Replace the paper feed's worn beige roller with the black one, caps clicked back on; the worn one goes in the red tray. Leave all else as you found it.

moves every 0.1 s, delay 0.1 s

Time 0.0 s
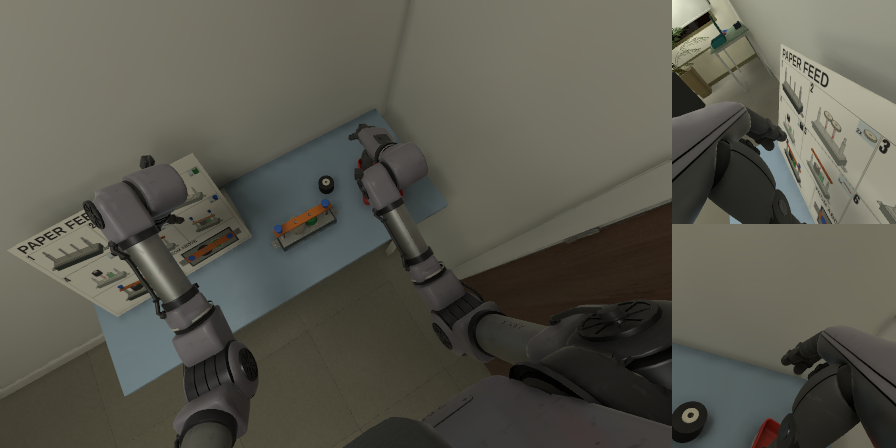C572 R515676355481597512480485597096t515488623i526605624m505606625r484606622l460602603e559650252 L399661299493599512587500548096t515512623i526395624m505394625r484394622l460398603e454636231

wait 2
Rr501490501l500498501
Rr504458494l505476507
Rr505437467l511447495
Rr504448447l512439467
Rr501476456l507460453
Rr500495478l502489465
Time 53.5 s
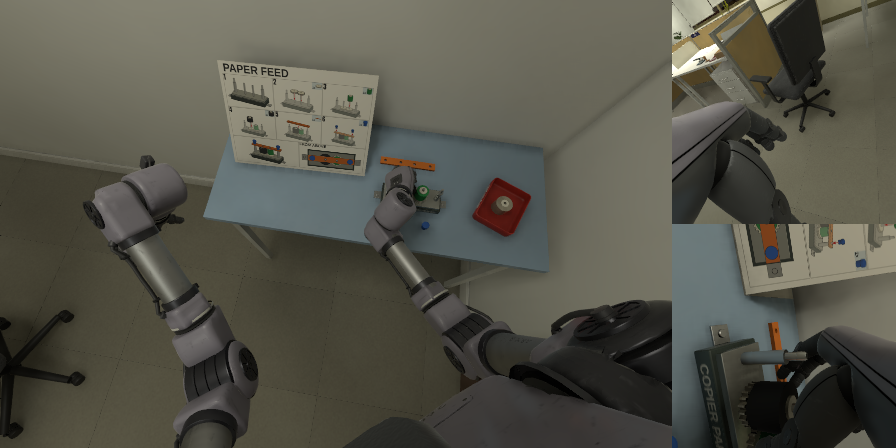C571 R550705345557581515472502596062t514508624i524585625m505585625r489540563l473538557e562652242 L398662301493599512588500547096t515512623i526395624m505394625r484394622l460398603e453637232

Rl500500502
Rr500500501
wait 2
R500494500
R500486501
R501477503500501502500
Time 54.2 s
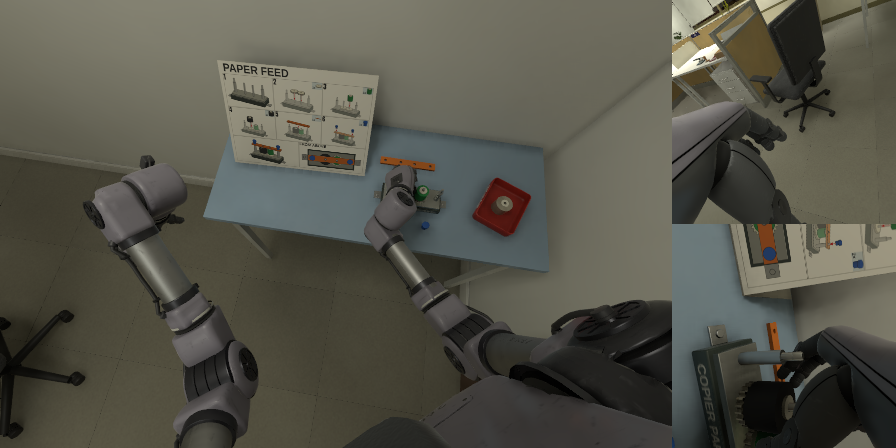C571 R550704345557581515472502596062t514508624i524585625m505585625r489540566l473538559e562652242 L398662301493599512588500547096t515512623i526395624m505394625r484394622l460398603e453637232

R502470507500503504500
R505477514500507507500
R506487521500509509500
R505495519500508507500
R503498512500505504500
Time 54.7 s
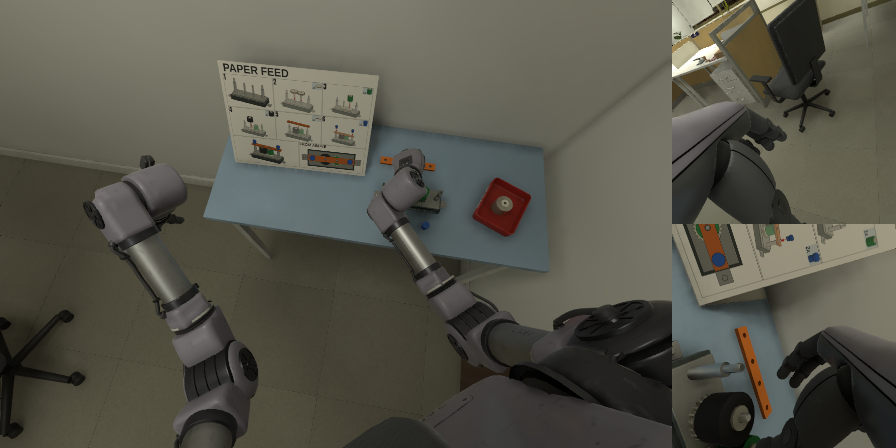C571 R552693351549587510482499598062t514508624i524585625m505585625r489540566l473538559e564652247 L398662301493599512588500547096t515512623i526395624m505394625r484394622l460398603e453637232

R502500504500502502500
R501500501
hold
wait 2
Rt500498501i500503501m500495498
Rt501492501i501510501m500481490
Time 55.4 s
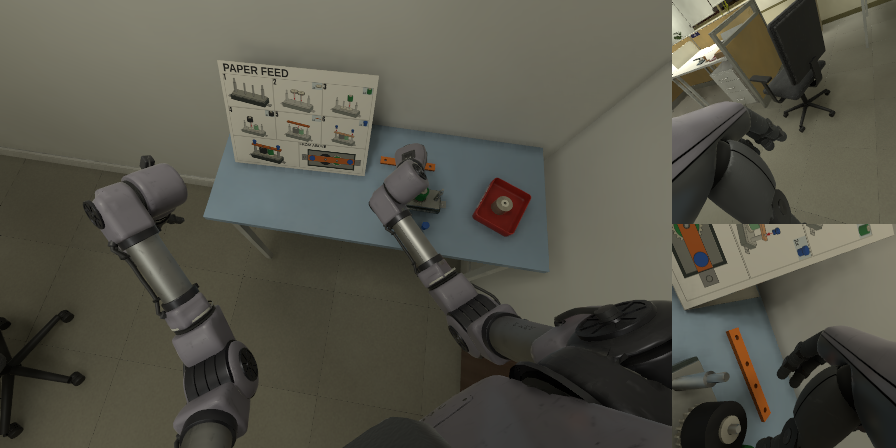C571 R553693353547588508485498599062t514508624i524585625m505585625r489540566l473538559e565651251 L398662301493599512588500547096t515512623i526395624m505394625r484394622l460398603e453637232

Rt501485500i502516500m500463470
Rt501483498i502516498m500465456
Rm500480461
Rt500494498m500494478
Rm500499492
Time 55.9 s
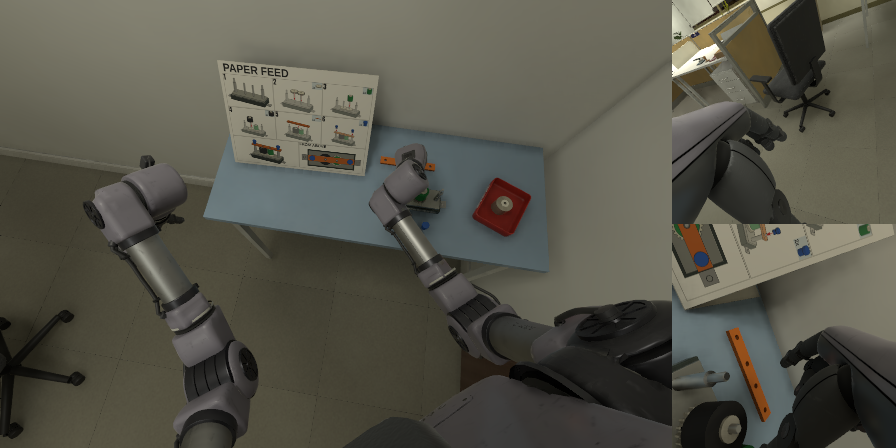C571 R553693353547588508485498599068t515490624i526603625m505544582r489540566l473538559e565651251 L398662301493599512588500547096t515512623i526395624m505394625r484394622l460398603e453637232

hold
Rt500499500
hold
hold
hold
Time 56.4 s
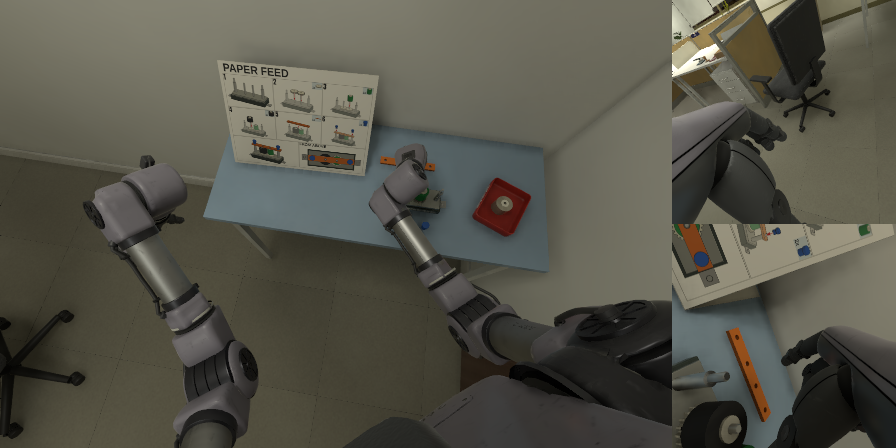C571 R553693353547588508485498599072t515487623i526605624m505543574r489540566l473538559e565651251 L398662301493599512588500547096t515512623i526395624m505394625r484394622l460398603e453637232

R501501503500502502500t500502500i499494501
R502502507500503503500t500505501i499490501
R504504512501505505500t500508501i499488501
R505506516501507507500t500510501i499489499
R505507518501508509500t500511501i499490494
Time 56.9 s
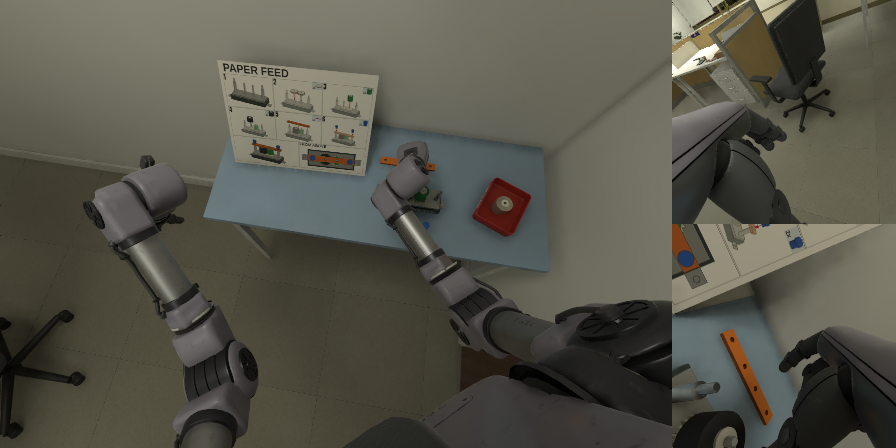C571 R554695357542590507491497600059t515494624i525593626m505543574r489540566l473538559e566651254 L398662301493599512588500547096t515512623i526395624m505394625r484394622l460398603e453637232

R506508518501509509500t500511496i499490489
R506510517500509509500t500511491i500490486
R506511517500509509500t500511487i499490490
R505511516501508509500t500510487i500496495
R505513515501508509500t500510492i500496499
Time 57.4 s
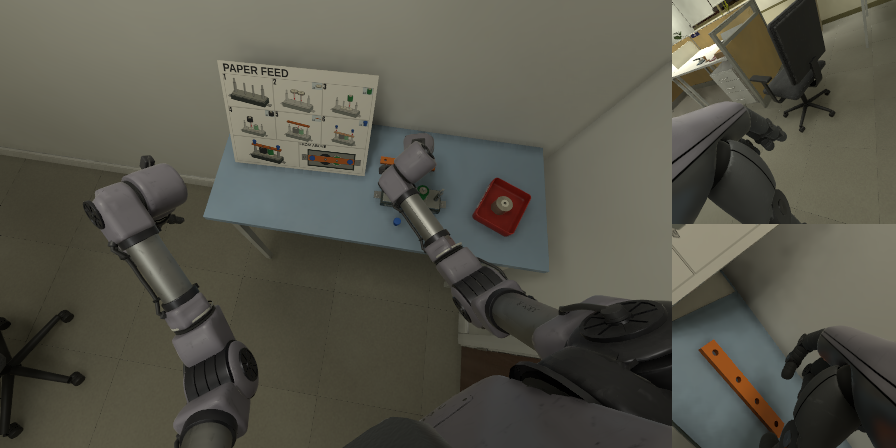C571 R556700366527596501508496600032t516512614i524576610m505543574r489540566l473538559e568649263 L398662301493599512588500547096t515512623i526395624m505394625r484394622l460398603e453637232

R505514513501508509500t500503496i500497499
R504516513501509509500t500503499i500497500
R504517511501509509500t500502500
R504517508501508509500t500506499i500497499m500500499r500500499l500500499
R503518506501508509500t500501500i500499500m500501500r500500501l500500501
